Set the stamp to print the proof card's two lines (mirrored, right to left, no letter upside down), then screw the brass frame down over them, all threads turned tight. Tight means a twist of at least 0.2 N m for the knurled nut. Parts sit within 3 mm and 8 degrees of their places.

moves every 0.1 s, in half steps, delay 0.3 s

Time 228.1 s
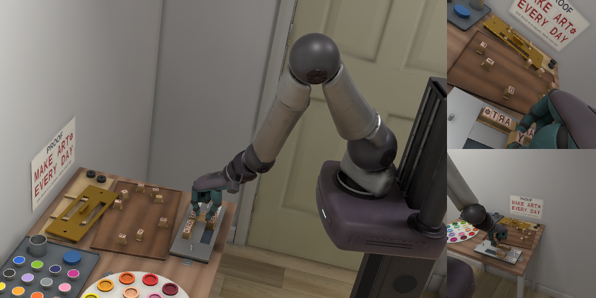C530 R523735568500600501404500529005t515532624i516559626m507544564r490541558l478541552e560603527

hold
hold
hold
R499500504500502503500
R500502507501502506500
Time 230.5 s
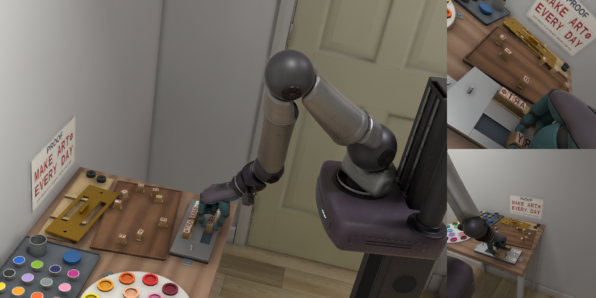C530 R526742568497600501402497520010t515528625i515562626m507544564r490541558l478541552e550613528

R446474544498486499500t500501500m499500502r500499503l500500502
R413486567500478497500r500500502l500500502
R392492586500472497500m500500502r500500502
R377498598500468497500m500500502l500500502e459512620
R378500600500468497500m500500502e458524614
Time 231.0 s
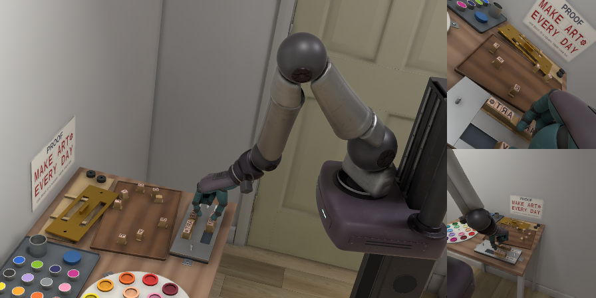C530 R522735571497600501401497516013t515527625i515566625m507543569r490540564l479539557e555605534

R392508591500472497500m500500502e458536594
R414512573501476498500m500500502
R444516547500484500500m500500502
R469514527m500500502
R489510511
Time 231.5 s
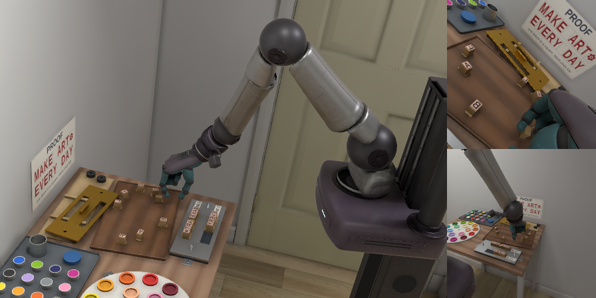C530 R499735589500600500400500496012t515528624i515567625m506543572r490540566l479539559e547607556

R498504503500498500500
hold
hold
hold
hold
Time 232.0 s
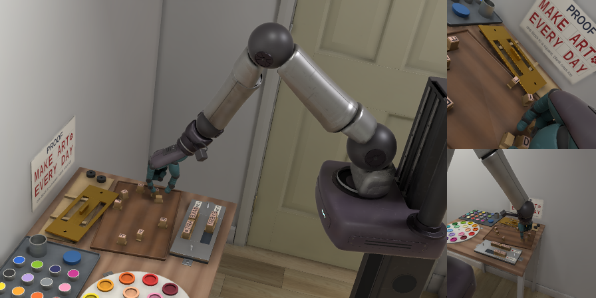C530 R491738596500600500401500489012t515528624i515567625m506543574r490540566l479539559e543612562

R500510497
R498520496500502503500
R498526496
R498526499
R500520500
R502514501t500505500i500496500
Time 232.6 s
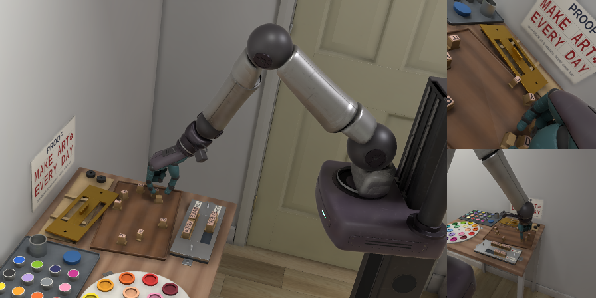C530 R491739595500600500401500489012t515528624i515567625m506543574r490540566l479539559e542613562

hold
R503504500i500496500
Rt500504500i500496500
Rt500504500i500495500
Rt500502499i500498499
